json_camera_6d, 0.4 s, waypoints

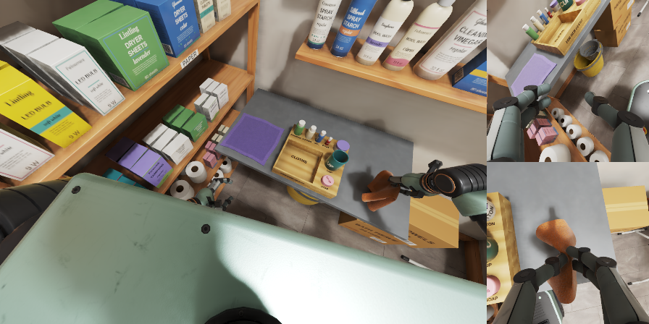R 570 89 598, 26 20 95, 82 48 -32, 0, tips 0 -9 145, 12 6 147, -12 11 145. L -59 113 641, 63 -19 75, 15 98 13, 51, tips 0 34 145, 12 -33 147, -12 -34 147. Base. Camera 728, 0 -46 -89
{"right": {"position": [0.570, 0.089, 0.598], "rotation": [0.518, -0.855, 0.036, 0.815, 0.480, -0.324], "gripper": 0.000, "thumb": [0.000, -0.009, 0.145], "index": [0.012, 0.006, 0.147], "middle": [-0.012, 0.011, 0.145]}, "left": {"position": [-0.059, 0.113, 0.641], "rotation": [0.762, -0.030, -0.647, 0.148, 0.981, 0.128], "gripper": 0.051, "thumb": [0.000, 0.034, 0.145], "index": [0.012, -0.033, 0.147], "middle": [-0.012, -0.034, 0.147]}, "base": [0.000, 0.000, 0.000]}

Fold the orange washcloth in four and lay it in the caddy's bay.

{"right": {"position": [0.567, 0.092, 0.595], "rotation": [0.484, -0.872, 0.081, 0.840, 0.436, -0.324], "gripper": 0.000, "thumb": [0.000, 0.012, 0.134], "index": [0.012, -0.012, 0.138], "middle": [-0.012, -0.001, 0.140]}, "left": {"position": [-0.059, 0.114, 0.641], "rotation": [0.762, -0.030, -0.647, 0.148, 0.981, 0.128], "gripper": 0.051, "thumb": [0.000, 0.035, 0.145], "index": [0.012, -0.034, 0.146], "middle": [-0.012, -0.033, 0.147]}, "base": [0.000, 0.000, 0.000]}
